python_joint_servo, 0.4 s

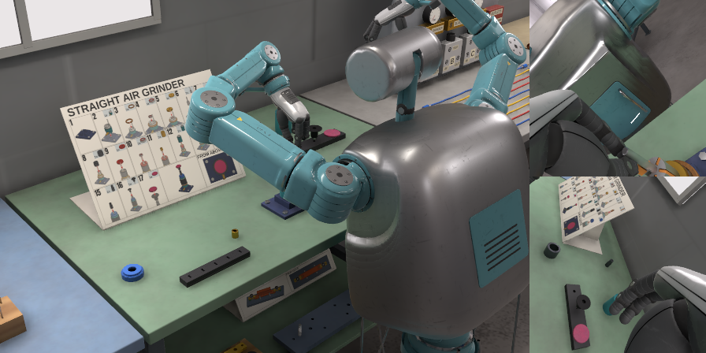R joints 143 68 -78 94 116 -95 -7, 491 -329 292, 0 0 -100, 70 71 0, 57, tips 15 11 124, 24 82 125, 6 83 125. L joints 130 23 -93 91 151 -104 -99, 411 84 160, -8 -1 -100, 99 9 -8, 0, tips 17 -39 124, 17 -52 126, 7 -45 63. Torso joints 116. Base. Camera -641 1066 861, 67 -57 -48, -65 -76 -1
right.servo_j([2.504, 1.186, -1.366, 1.645, 2.032, -1.653, -0.131])
right.gripper.move(0.057)
right.move_thumb(0.015, 0.011, 0.124)
right.move_index(0.024, 0.082, 0.125)
right.move_middle(0.006, 0.083, 0.125)
left.servo_j([2.270, 0.393, -1.621, 1.590, 2.631, -1.810, -1.725])
left.gripper.move(0.000)
left.move_thumb(0.017, -0.039, 0.124)
left.move_index(0.017, -0.052, 0.126)
left.move_middle(0.007, -0.045, 0.063)
torso.move(0.116)
base.move(0.000, 0.000, 0.000)

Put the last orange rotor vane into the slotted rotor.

right.move_index(0.024, 0.083, 0.125)
left.servo_j([2.249, 0.397, -1.625, 1.603, 2.610, -1.797, -1.731])
left.move_thumb(0.020, -0.051, 0.120)
left.move_index(0.019, -0.041, 0.121)
